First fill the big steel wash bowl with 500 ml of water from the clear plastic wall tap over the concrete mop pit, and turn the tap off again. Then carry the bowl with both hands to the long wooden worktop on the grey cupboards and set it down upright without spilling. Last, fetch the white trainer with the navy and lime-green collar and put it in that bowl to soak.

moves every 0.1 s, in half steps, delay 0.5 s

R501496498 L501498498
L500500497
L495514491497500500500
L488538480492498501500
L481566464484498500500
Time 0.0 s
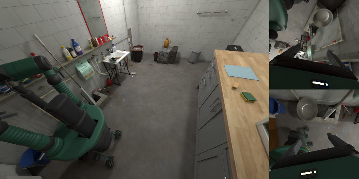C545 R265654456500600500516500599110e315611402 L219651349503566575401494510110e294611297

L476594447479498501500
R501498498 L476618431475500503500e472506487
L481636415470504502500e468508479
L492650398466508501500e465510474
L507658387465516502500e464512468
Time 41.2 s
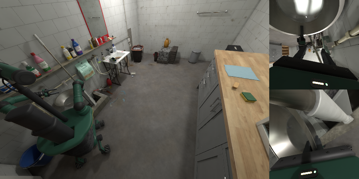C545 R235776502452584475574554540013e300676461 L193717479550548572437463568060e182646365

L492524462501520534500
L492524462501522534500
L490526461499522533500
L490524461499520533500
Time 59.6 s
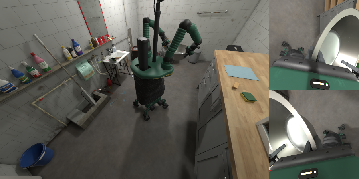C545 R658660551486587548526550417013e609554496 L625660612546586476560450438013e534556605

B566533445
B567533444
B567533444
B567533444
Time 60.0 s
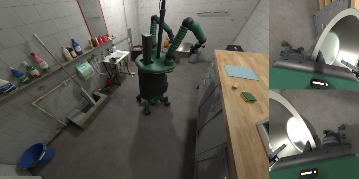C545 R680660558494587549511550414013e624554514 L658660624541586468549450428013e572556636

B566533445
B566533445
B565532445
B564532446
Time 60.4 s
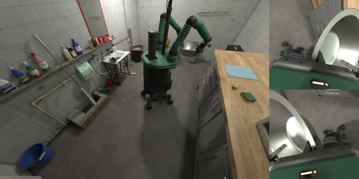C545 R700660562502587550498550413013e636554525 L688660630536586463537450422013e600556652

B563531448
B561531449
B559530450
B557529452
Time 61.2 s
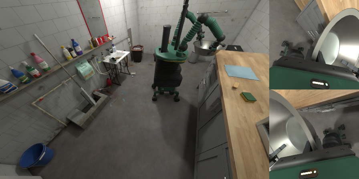C545 R744660558518587546470550418013e671554544 L755660627522586453510450414013e679556676

B542522464
B539520467
B535518471
B531516474
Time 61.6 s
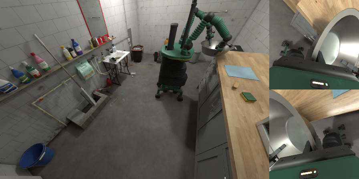C545 R763660552524587543459550423013e688554548 L783660619515586451498450413013e714556678

B527515477
B523513480
B519510483
B515508487
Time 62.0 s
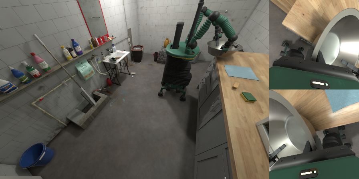C545 R776660546529587540451550429013e702554550 L803660609509586449488450414013e742556676

B511506491
B507504495
hold
hold
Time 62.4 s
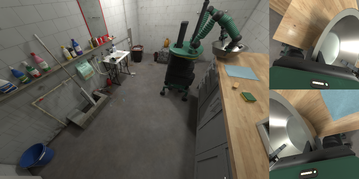C545 R784660540531587538446550432013e711554551 L816660602505586449482450415013e759556674

hold
hold
hold
hold
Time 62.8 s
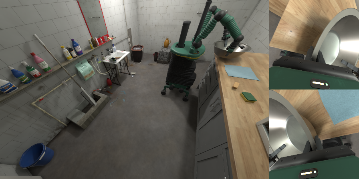C545 R788660538533587537444550434013e714554551 L822660599504586449479450416013e767556672

hold
hold
R506494499500500500500 L506496499500500500500
R518496497 L517498498
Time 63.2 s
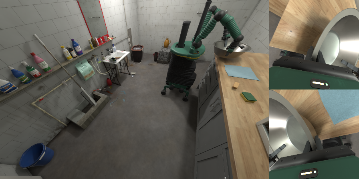C545 R787660538533587537444550434013e715554551 L821660599504586449479450416013e767556672

R536498493 L538500495
R553500492 L553502492
R566500489 L567500490
R574502488 L574502491
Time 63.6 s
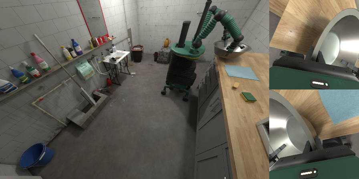C545 R788660538533587537444550434013e715554551 L821660599504586449479450416013e767556672

R575504486 L577504490
R573506487 L574508491
R564510488 L566512492
R553514489 L555516493
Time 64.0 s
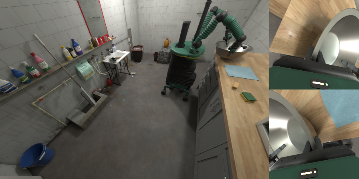C545 R794661537532587537443549434013e719556548 L828661598503586449480450416013e774559672

R539516490 L539518496
R526516493 L527516499
R517510495 L517512501
R508504496 L510504500
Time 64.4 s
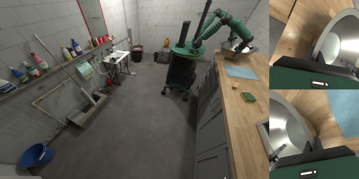C545 R810663534531587538443549434013e730563542 L844663595502586449480450415013e787566671

L503500503
hold
R496492499
L497492503
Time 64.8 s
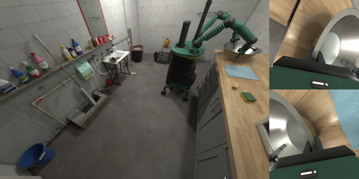C545 R820668533531587537443549434013e738569539 L854668594503586449480450416013e795572669

hold
R497494497 L499496502
R496498499 L497500503
R496502499 L497504503
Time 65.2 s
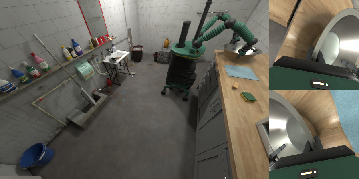C545 R822670532532587537443549434013e739570538 L855670593503586448480450416013e796574669

R496504499 L497506503
R494504498 L497506503
R494504498 L496506502
R494506498 L495506503
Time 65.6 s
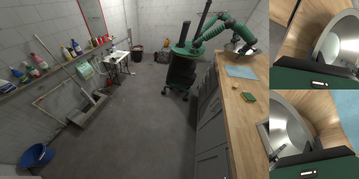C545 R822670532532587537443549434013e739570538 L855670593503586448480450416013e796574669

R494508498 L495510503
R496510499 L497512503
R498492499499500502500 L499496502500500500500
R498492499502500501500
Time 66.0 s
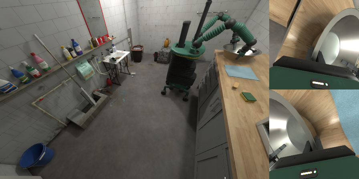C545 R822672532532587537444549434013e740571537 L856672593504585448480450416013e797575669

hold
hold
hold
L496496502502500501500
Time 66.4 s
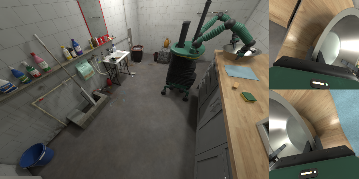C545 R822673532534587537444550433013e740571537 L855673593505586448479450416013e798575669

L496494502500500500500
hold
hold
hold
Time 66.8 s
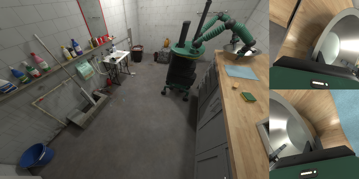C545 R822673532534587537445550433013e739571537 L856673593505585448479450416013e797575669

hold
hold
hold
hold
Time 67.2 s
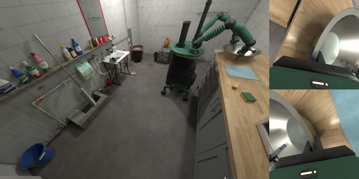C545 R822673532533587537444550433013e740571537 L856673593505585448479450416013e797575669

R494498501500500500540 L497496500500500500540
R494498501500500500540 L497496500500500500540
R496498499502500501540 L497496500500500500540
R497498500502500501534 L497496500500500500535
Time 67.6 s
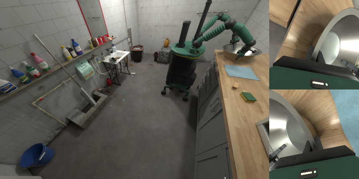C545 R822673532533587537444550433013e739571537 L856673593505585448479450416013e797575669

hold
hold
R497496500
R493486497 L495488506502500501500
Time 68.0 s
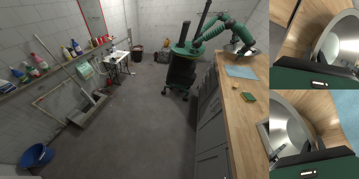C545 R822673532534587537445550433031e739571537 L856673593505585448479450416030e797575669

R488474490 L496478515
R480454481 L496458527
R475436474 L494442536
R470424470 L493430541
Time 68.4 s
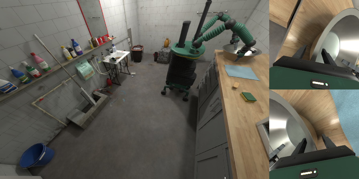C545 R822673532533587537444550434065e740571536 L856673593505585448479450416065e797575669

R467420468 L494426542
R465428464496500502500 L494428542503502500500
R462438461490502502500 L494436542505502497500
R454456458482502503500 L494450539512500492500
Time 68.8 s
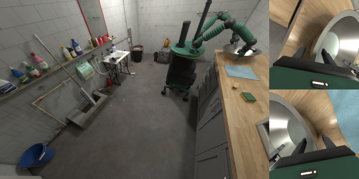C545 R820668530533587537444550434065e737569537 L855669596505586449480450416065e795572670

R448472456473504504500 L491466536520500488500
R444482452467504506500 L489476535525500485500
R442486451464504507500 L491482534529500483500
R443486449462504505500 L492484535531498481500
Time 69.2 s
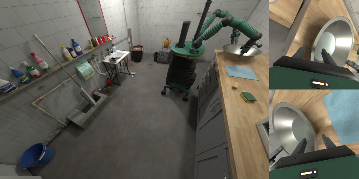C545 R814653523533587536444549433065e730564539 L854654605505586449479451415065e786566673

R443486449462504505500 L492486535531498481500
R444486452464504507500 L492484532531500481500
R447488454467504506500 L493484531528500481500
R459490464472504506500 L494486523521500486500
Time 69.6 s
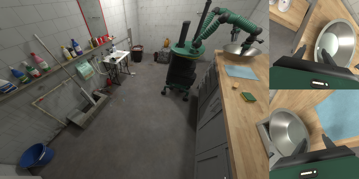C545 R802646513531594516441532426065e721557548 L853647614514592462475466409065e774558667

R470492476481502505500 L495490516515498491500
R486494489490502502500 L497494510
L499498504504500498500
L499498502
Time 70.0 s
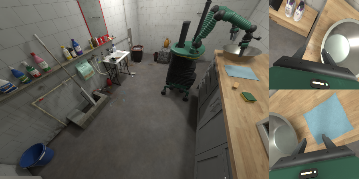C545 R792644504528596494438513423065e714553554 L852645620525595480473487405065e767554662

L497498500500500500500
hold
hold
hold
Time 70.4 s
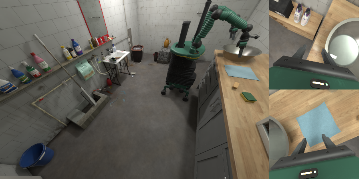C545 R786643498525595480436500423065e711552557 L851643623532594491473500404065e761552658

R497496500
R496494502 L497498503
L497500503
R496496502
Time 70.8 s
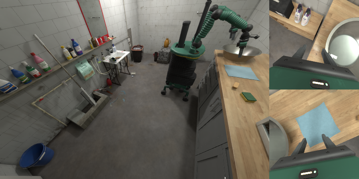C545 R786643498525595479436500423065e711552557 L851643623532594492473501404065e761552658

hold
R497498500
hold
B500500501
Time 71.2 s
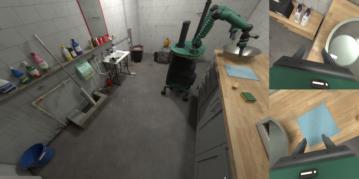C545 R786643498525595479436500423065e710552558 L851643623532594492473501404065e761552658

B499502504
B497505508
B495507513
B493509518
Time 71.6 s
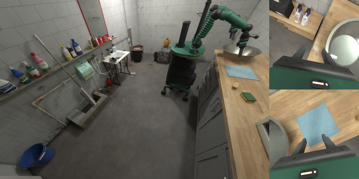C545 R786643498525595479436500423065e710552558 L851643624532594492473501404065e761552658

B491512523
B489514527
B488516531
B486518536
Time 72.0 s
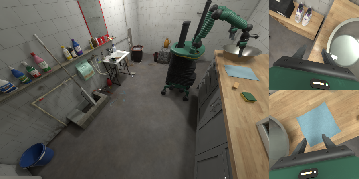C545 R787643499525595480437500422065e711552559 L851643626532594492474501403065e761552660

B485521541
B483523545
R499496504498500499500 B481525548
B479526552
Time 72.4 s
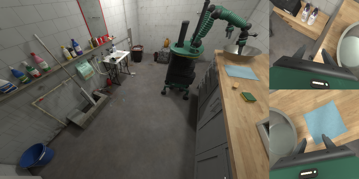C545 R794643512527595482442500418065e714552565 L849643642533594494481501402065e757552670

B478528556
B477530560
R496496502 B475532563
B473533566
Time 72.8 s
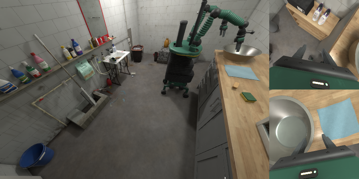C545 R804643534529595485453500412065e718552578 L843643670533594498493501400065e748552686

B472535570
B472536572
B470537574
B469538577
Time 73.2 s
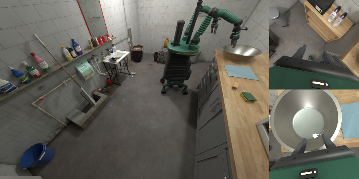C545 R814643567531594490468500405065e722552596 L829643708533594504510501400065e733552708

B468539579
B467540581
B467541582
B466541584
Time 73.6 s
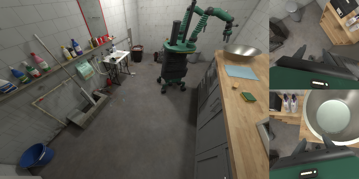C545 R817643610533594496489500401065e721552618 L803643751531594511531501405065e709552730

B465541585
B465542585
B466543586
B465543587
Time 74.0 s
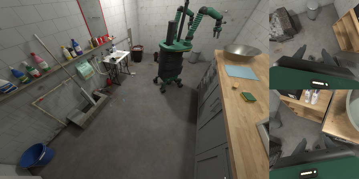C545 R811643658532594504513500401065e716552644 L764644792528594518552501415065e677552749

B465542586
B465542586
B465542586
B465542585
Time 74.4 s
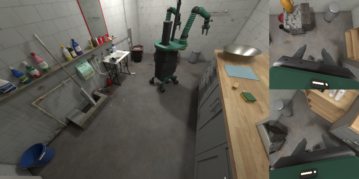C545 R791643707530594512538500407065e703552668 L711644824523594524572500431065e638552760

B466541584
B467541583
B467540581
B468539579
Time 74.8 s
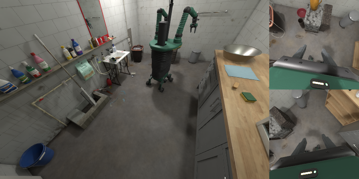C545 R759643750526594520561500420065e684552689 L651644842515594529588500452065e598552761

B469538577
L502494494 B470537575
B471536572
B472535570
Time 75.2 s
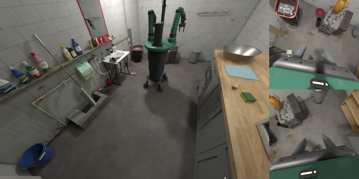C545 R717643782520594526579500439065e661552704 L590644843508594532597500476065e559552752

B473534567
B475532564
B476530560
B477528557
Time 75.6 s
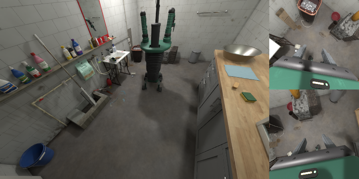C545 R673643801514594530591500459065e637552712 L535644831500594533600500500065e526552735

B479527553
B481525549
B483523545
B484521542
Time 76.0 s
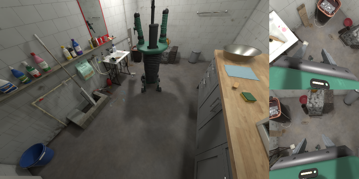C545 R632643809507594532598500479065e614552714 L490643809493594532598500521065e502552714

B486519537
B487516532
B489514528
B491512524
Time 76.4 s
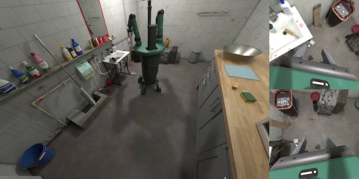C545 R599643809502594533600500495065e597552713 L459643786488594531593500536065e486552694

B493510519
B495507514
B497505510
hold
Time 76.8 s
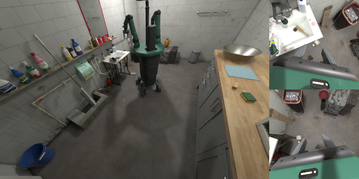C545 R573643805498594533600500507065e583552709 L438643765484594529588500548065e475552675

hold
hold
hold
hold
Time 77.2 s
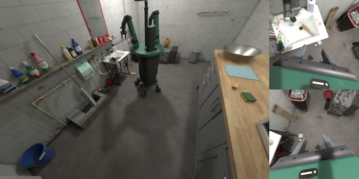C545 R564643803496594533599500512065e579552708 L430643756482594528585500552065e473552670

hold
L498498496500500500540
L489504488500498500540
L476514478500496500540
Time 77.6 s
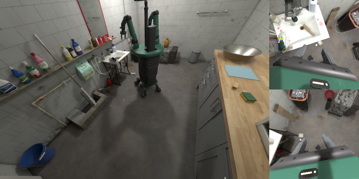C545 R562643803496594533599500513065e578552708 L429643755482594528585501553065e472552669

L455528463500492500528
L438540450500488500500
L424546441502486501500
L421548436502486501500
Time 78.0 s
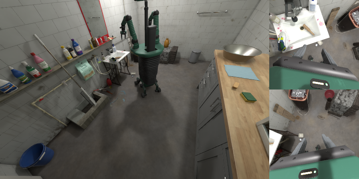C545 R562643803496594533599500513065e578552708 L429643755482594528585501553067e472552669

L419550435502486501500
L419550435500486500500
L419550435500486500500
L419548435502486501500
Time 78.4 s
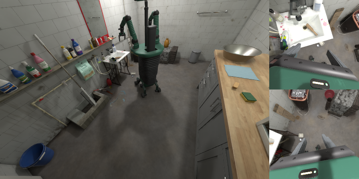C545 R563643803496594533599500513065e578552708 L420649748481594527582501557110e469553668

L419548435502486501500
L421550436500484503500e442530486
L424554438499486502500e439534487
L426558442500488503500
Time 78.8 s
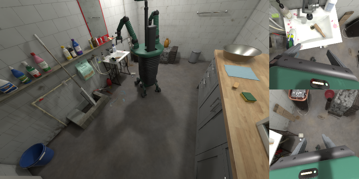C545 R563643803496594533599500513065e578552708 L404660736478594525576500565110e461555667

L433568446
L441576452502496501500
L449580458
L453576462
